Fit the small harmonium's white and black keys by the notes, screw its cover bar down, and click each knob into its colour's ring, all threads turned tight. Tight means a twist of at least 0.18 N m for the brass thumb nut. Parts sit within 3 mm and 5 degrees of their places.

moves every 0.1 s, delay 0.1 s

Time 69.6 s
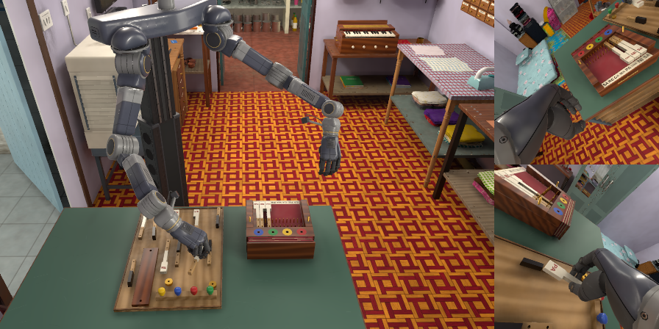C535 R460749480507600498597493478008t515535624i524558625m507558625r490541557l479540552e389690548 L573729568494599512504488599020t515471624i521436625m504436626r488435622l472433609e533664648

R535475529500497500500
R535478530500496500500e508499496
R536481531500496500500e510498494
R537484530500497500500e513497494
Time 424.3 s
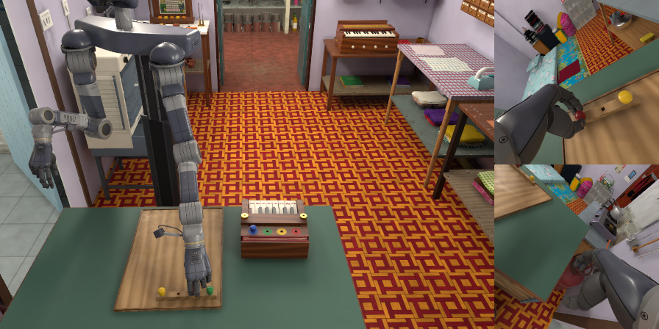C535 R315727553500600500510500400064t515507625i524586625m506586625r490540566l478539559e336719636 L457757449500600500482500598013t516468624i524439625m507440626r490460563l479461556e445700553

L501477502r500500497l500500498
L504468504500499500500
L512465510500497500500r500499497l500500498
L524468518500494500500t501483494i499508497m499509496l500499498
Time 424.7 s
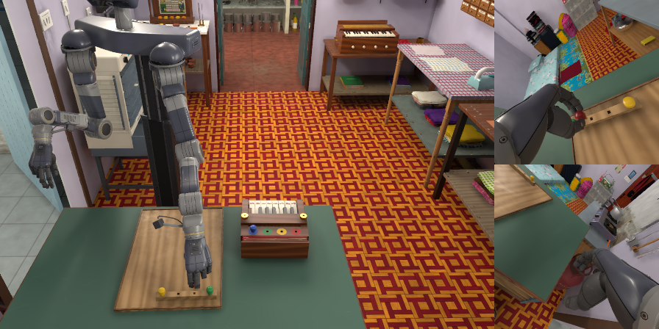C535 R315727553500600500510500400064t515507625i524586625m506586625r490540566l478539559e336719636 L458746450500600499481501598013t516468624i524439625m507440626r490460559l479461554e447700553

L534474524501492500500t501481494i499509497m499510496
L538479527501491500500t502479493i498510497m499511495r500499498l500499499
L539481528500491500500t502478492i498511496m499512494l500499499
L539482528500491500500r499499499
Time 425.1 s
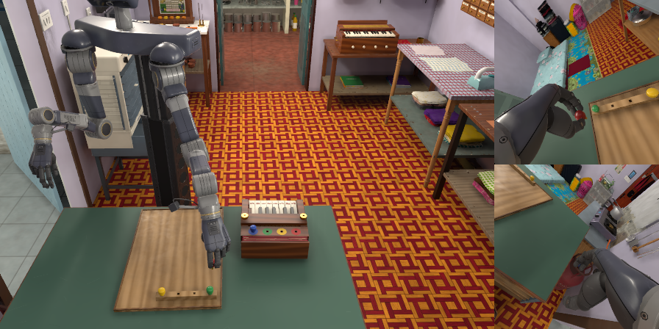C535 R315727553500600500510500400064t515507625i524586625m506586625r490540566l478539559e336719636 L474735459500600500469500595013t516467624i524439625m506441626r490459557l479460552e451702558

L540485528500491500500t501482494i498509497m500510496r499498499l500499499
L541487528500491500500t501484495i499508498m500509497
L541489529501490500500t501485495i499507498m500508497
L541492529501490500500
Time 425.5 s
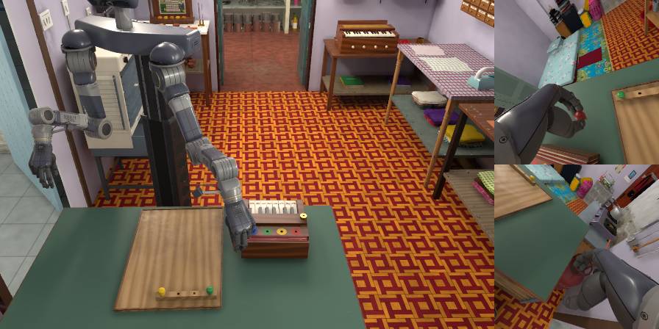C535 R315727553500600500510500400064t515507625i524586625m506586625r490540566l478539559e336719636 L492729471500600499456500590013t516468624i524439625m506441626r490457556l478458551e455704563

L542494529500490499500
L542496529500490499500
L541498530500490500500e513498510
L541499530500491500500
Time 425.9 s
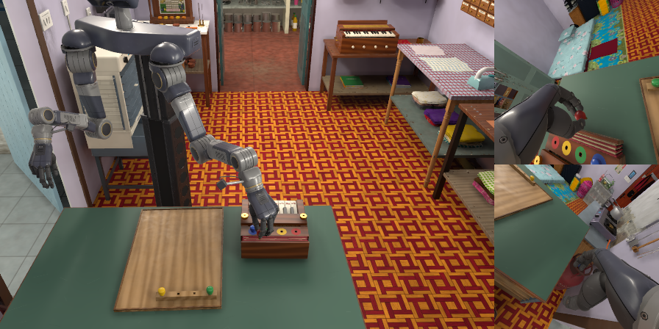C535 R315727553500600500510500400064t515507625i524586625m506586625r490540566l478539559e336719636 L512727483500600500443500582013t516468624i524439625m506441626r490457556l478458551e459704567

L542499530500491500500
L542499529500490500500
L540500528500490499500
L536501526500491499500
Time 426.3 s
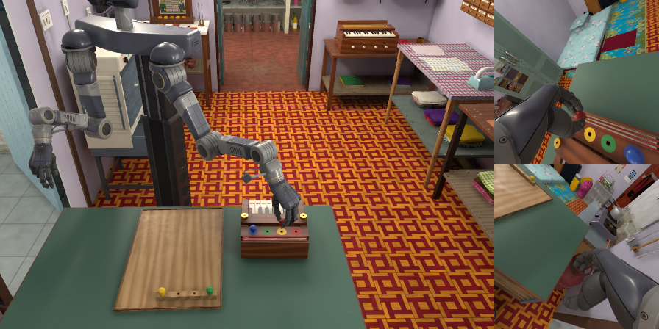C535 R315727553500600500510500400064t515507625i524586625m506586625r490540566l478539559e336719636 L531728495500600500431500573013t516468624i524439625m506441626r490457556l478458551e465702570

L527505520500494500500
L516511513500496500500
L508513507
L503513503
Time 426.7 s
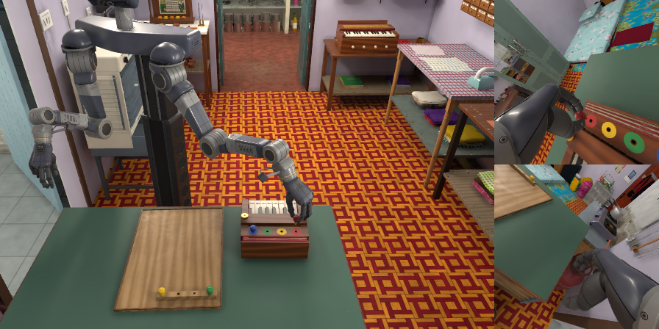C535 R315727553500600500510500400064t515507625i524586625m506586625r490540566l478539559e336719636 L541731502500600500425500566013t516468624i524439625m506441626r490457556l478458551e469700572

L500510501
hold
L499500501
hold
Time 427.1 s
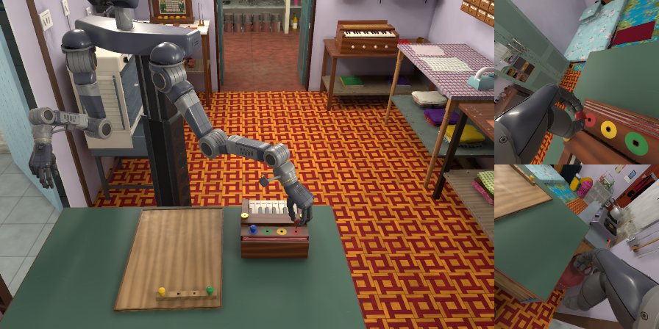C535 R315727553500600500510500400064t515507625i524586625m506586625r490540566l478539559e336719636 L542735502500600500425500566013t516468624i524439625m506441626r490457556l478458551e468701572

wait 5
Lt500485495i498508497
L499500502
L499502502
L499503502
L499503502
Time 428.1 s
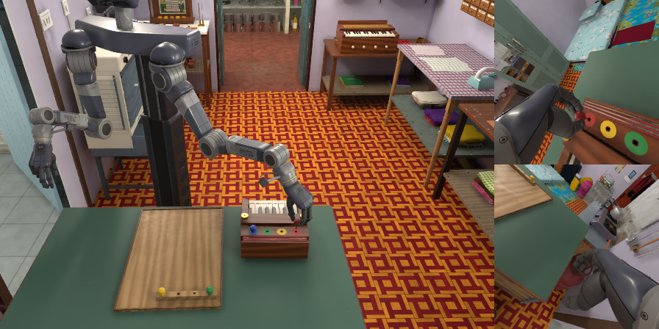C535 R315727553500600500510500400064t515507625i524586625m506586625r490540566l478539559e336719636 L542736502500600500425500566013t515468624i524439625m506441626r490457556l478458551e468701572

L499503502
L499503502499500500500
L500503502
L500502502
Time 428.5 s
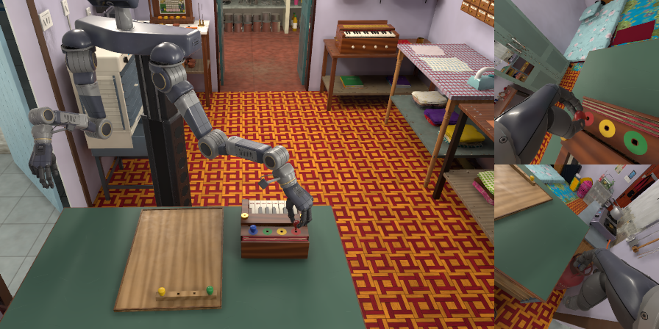C535 R315727553500600500510500400064t515507625i524586625m506586625r490540566l478539559e336719636 L542738502500600500425500566013t515468624i524439625m506441626r490457556l478458551e467702573

L499502502
L499502501
L500502501
L499502501
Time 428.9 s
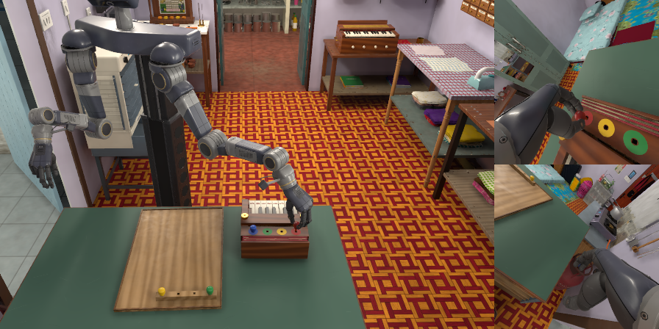C535 R315727553500600500510500400064t515507625i524586625m506586625r490540566l478539559e336719636 L542739502500600499425500566013t515468624i524439625m506441626r490457556l478458551e467702573

L499502501
L499503501
hold
L499500502
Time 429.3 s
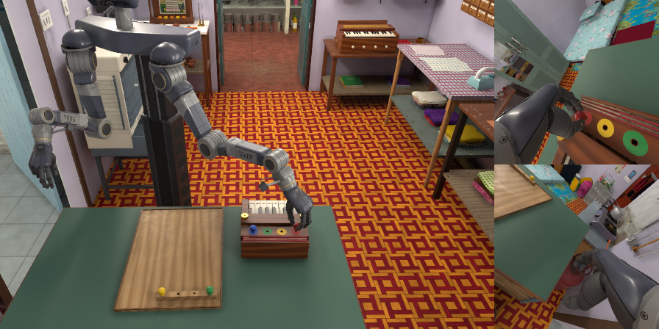C535 R315727553500600500510500400064t515507625i524586625m506586625r490540566l478539559e336719636 L542740502500600499425500566013t515468624i524439625m506441626r490457556l478458551e467702573

hold
hold
L500502501
L500505501
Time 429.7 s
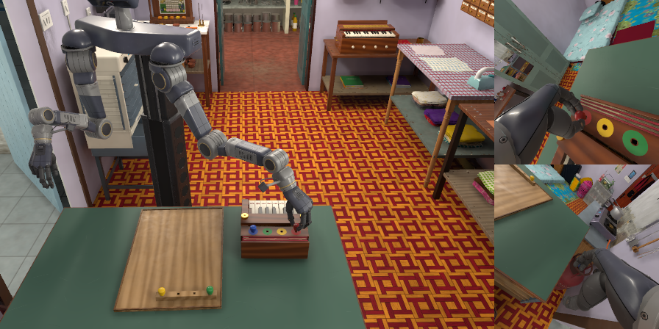C535 R315727553500600500510500400064t515507625i524586625m506586625r490540566l478539559e336719636 L542741502500600499425500566013t515468624i524439625m506441626r490457556l478458551e467703573

L499505501
L499505502
L499505502
L499508502t500482494i499509497m500509496
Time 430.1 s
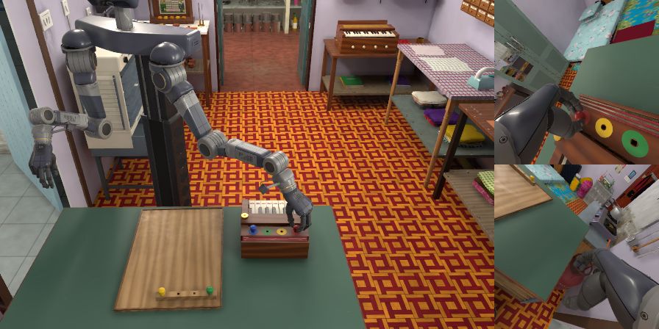C535 R315727553500600500510500400064t515507625i524586625m506586625r490540566l478539559e336719636 L542743502500600499425501566013t515468624i524440625m506441626r490457556l478458551e466703573

L499510502t501480493i499510496m500510495
L499512502t501478492i498510496m500511495
L499515502
L499516502m500510496
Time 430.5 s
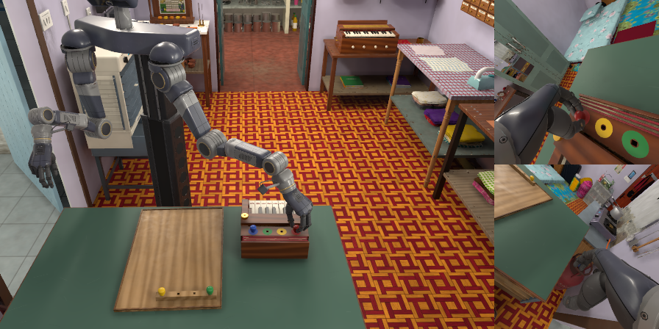C535 R315727553500600500510500400064t515507625i524586625m506586625r490540566l478539559e336719636 L542743502501600498425502566012t515468624i524441624m506442625r490457556l478458551e466703573

L499516502t503477492
hold
hold
L498518502t503471488i498512496m499513494
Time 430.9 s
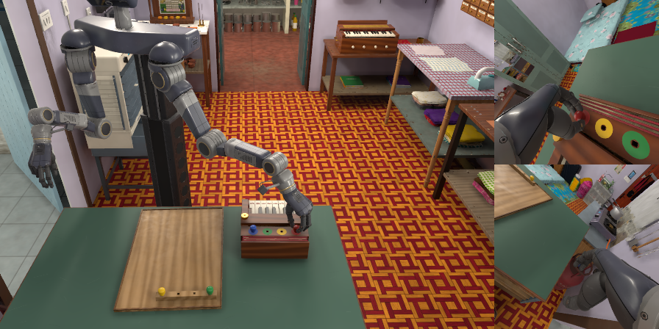C535 R315728553500600500510500400064t515507625i524586625m506586625r490540566l478539559e336719636 L542743502501600498425502566012t515469624i523441624m506442625r490457556l478458551e467702573

L498520503t504469488i498513496m499514494
L498521503
L499523503t504469487
hold
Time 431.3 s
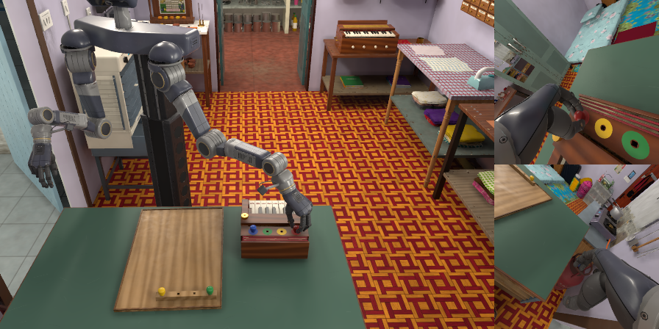C535 R314728554500600500510500400064t515507625i524586625m506586625r490540566l478539559e336719636 L542744502502600497425503566012t515468624i524441625m506442624r490457556l478458551e466703573

hold
hold
L499517503
L499511503
L499505502
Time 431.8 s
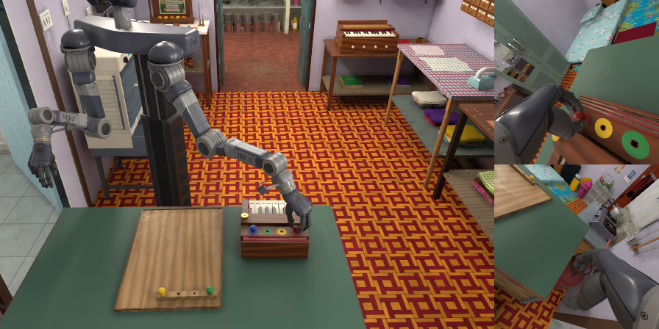C535 R314728554500600500510500400064t515507625i524586625m506586625r490540566l478539559e336719636 L542744502502600498425503566012t515468624i524441625m506442625r490457556l478458551e466703573

L499499502
L499496502
L499495502
hold
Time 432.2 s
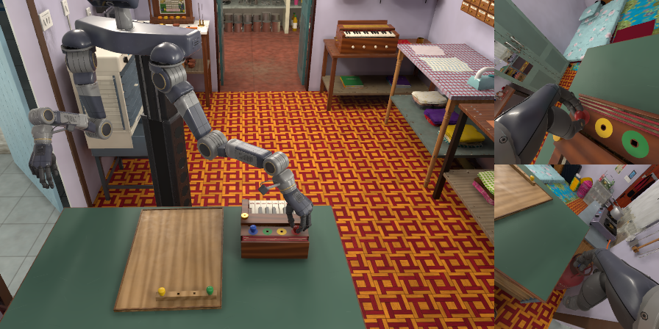C535 R315727553500600500510500400064t515507625i524586625m506586625r490540566l478539559e336719636 L542743502500600499425500566012t515468624i524440625m506442625r490457556l478458551e466703573

hold
L499496502t501484495i498507497m500508496
L499497502t500501500i500501500m500501500
L499498502t500502500i500499500m500499500
L499497502t500502500i500498500m500498500
L499492502t500503499i500497499m500497499
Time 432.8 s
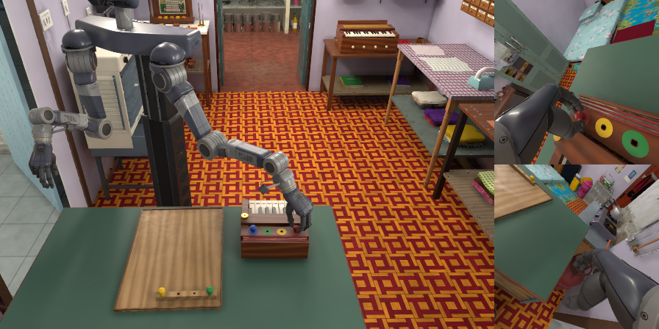C535 R315727553500600500510500400064t515507625i524586625m506586625r490540566l478539559e336719636 L542743502500600499425501566016t515470624i524439626m506440626r490457556l478458551e466703573

L499484501t500507500i500493500m500491499r500501502l500501501
L495476498i500492500m500491499r501503503l501502505
L489472493500502500500i499495500m500494500r500502506l500501504
L477479483500506500500r500501504l501502504e500498496
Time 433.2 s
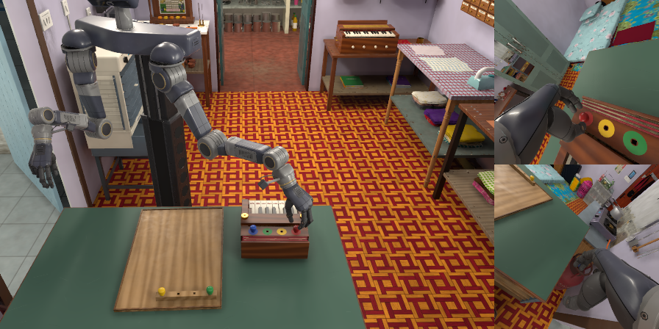C535 R315727553500600500510500400064t515507625i524586625m506586625r490540566l478539559e336719636 L541736502500600499425501566029t515475624i524432625m506432625r490458557l478460552e467702572

L466490474500509500500l501501504
L460497470500509500500r500500502l501501504
L458499469500509500500r500500502
L458501468500510500500r500500502
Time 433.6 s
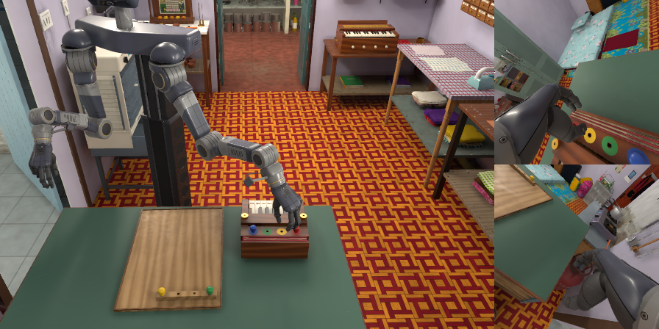C535 R315727553500600500510500400064t515507625i524586625m506586625r490540566l478539559e336719636 L528731492500600499433501574032t515477624i523430625m506430625r490460562l479461558e464703570

L459501469500510501500r500500502
L460503469500510501500r500500502
L460505469500510500500r500500502
L459508469500510500500
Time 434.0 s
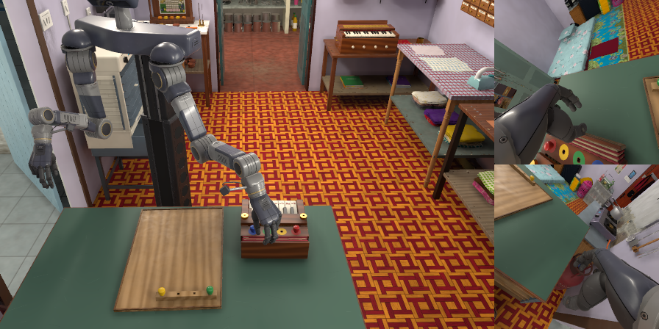C535 R315727553500600500510500400064t515507625i524586625m506586625r490540566l478539559e336719636 L509732478500600500445500584032t515477624i523430625m506430625r490460565l479461559e460703566

L459510470500510500500
L460512470499509500500
L461513471499509500500
L462515472500509500500
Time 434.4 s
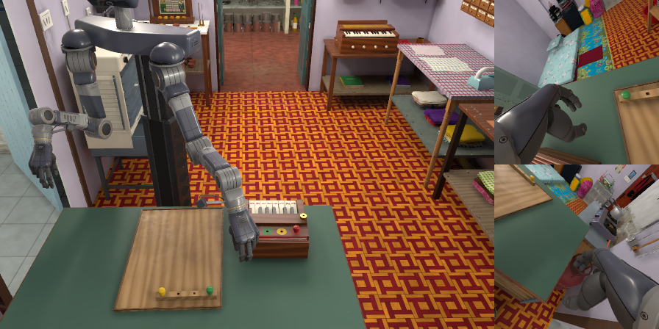C535 R315727553500600500510500400064t515507625i524586625m506586625r490540566l478539559e336719636 L491737464500600500458500591032t515477624i523430625m506430625r490460566l479461559e455701560

L464515473500508500500
L471512478499507500500e496492487
L478509484499506500500
L486505491
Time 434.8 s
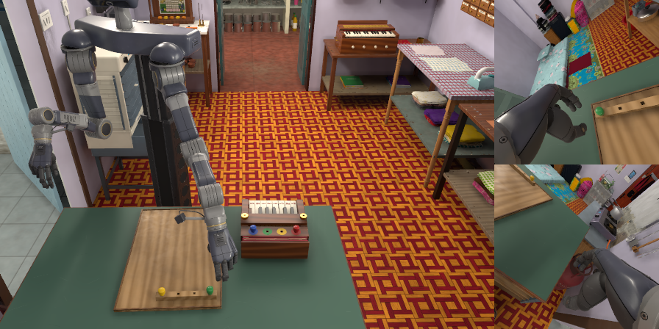C535 R315728553500600500510500400064t515507625i524586625m506586625r490540566l478539559e336719636 L475744452500600500470500595032t515477624i523430625m506430625r490460566l479461559e452698554

L490503495500502500500
L494501497
L496500499499501500500
L498500500
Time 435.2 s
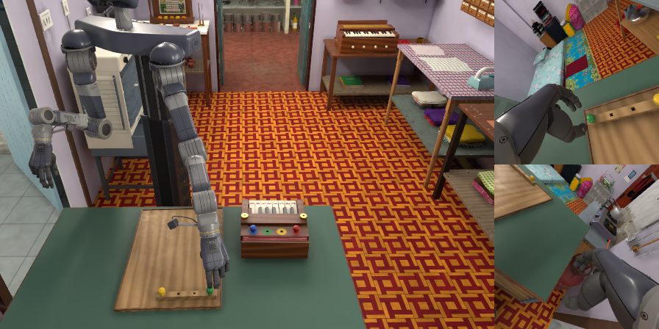C535 R315727553500600500510500400064t515507625i524586625m506586625r490540566l478539559e336719636 L471746449500600501474500596032t515477624i523430625m506430625r490460566l479461559e451696551

hold
hold
hold
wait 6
L499504502
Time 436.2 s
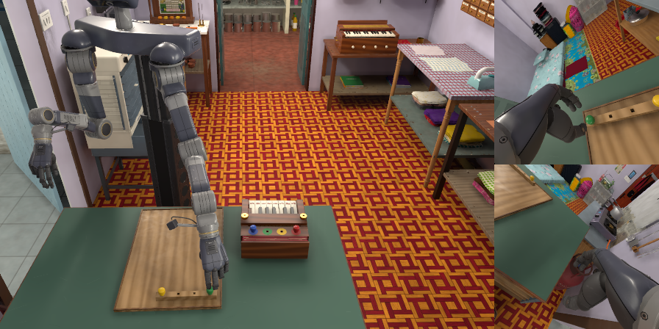C535 R315727553500600500510500400064t515507625i524586625m506586625r490540566l478539559e336719636 L470746448500600500474500597032t515477624i523430625m506430625r490460566l479461559e450696551

L498509503
L497510503
L498509502
L499509502
